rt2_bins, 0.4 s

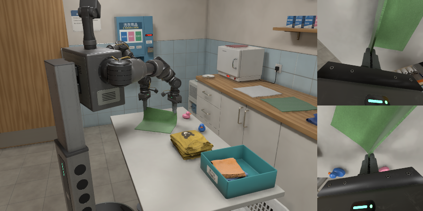R 623 25 900, -2 0 -100, 9 100 0, 3. L 497 207 900, -2 -1 -100, -84 -54 3, 3. Base. Camera -433 -1229 1533, 56 76 -34, 80 -60 -2

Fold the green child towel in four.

0 126 126 128 131 127 128 255 124 126 128 129 125 130 254 128 128 128
